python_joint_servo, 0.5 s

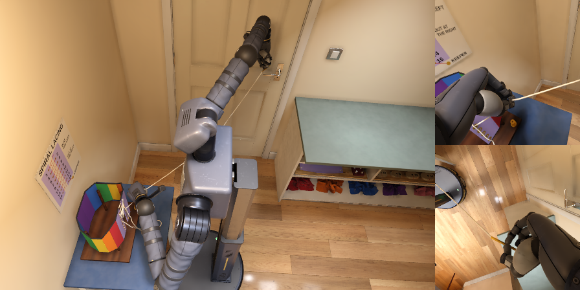R joints 42 139 -113 45 138 -93 -46, -242 -667 575, -47 68 -56, 24 -51 -83, 0, tips 18 38 106, 19 52 108, 7 44 67, -10 41 60, -21 40 54. L joints 14 24 -61 122 19 -51 34, 324 -98 253, -8 -45 -89, -74 63 -25, 0, tips 14 -42 125, 21 -50 126, 5 -47 126, -12 -47 121, -28 -49 109. Torso joints 922. Base. Camera 46 649 1600, -4 -61 -79, -100 -3 7
right.servo_j([0.737, 2.418, -1.977, 0.792, 2.404, -1.622, -0.809])
right.gripper.move(0.000)
right.move_thumb(0.018, 0.038, 0.106)
right.move_index(0.019, 0.052, 0.108)
right.move_middle(0.007, 0.044, 0.067)
right.move_ring(-0.010, 0.041, 0.060)
right.move_little(-0.021, 0.040, 0.054)
left.servo_j([0.240, 0.417, -1.061, 2.134, 0.325, -0.886, 0.601])
left.gripper.move(0.000)
left.move_thumb(0.014, -0.042, 0.125)
left.move_index(0.021, -0.050, 0.126)
left.move_middle(0.005, -0.047, 0.126)
left.move_ring(-0.012, -0.047, 0.121)
left.move_little(-0.028, -0.049, 0.109)
torso.move(0.922)
base.move(0.000, 0.000, 0.000)

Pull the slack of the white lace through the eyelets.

right.servo_j([0.852, 2.437, -1.954, 1.163, 2.525, -1.574, -0.809])
right.move_thumb(0.018, 0.041, 0.105)
right.move_index(0.020, 0.048, 0.106)
right.move_little(-0.021, 0.040, 0.055)
left.servo_j([0.384, 0.498, -0.923, 2.302, 0.801, -0.956, 0.696])
left.move_thumb(0.016, -0.055, 0.119)
left.move_index(0.020, -0.041, 0.122)
left.move_middle(0.005, -0.044, 0.124)
left.move_ring(-0.012, -0.047, 0.122)
torso.move(0.923)
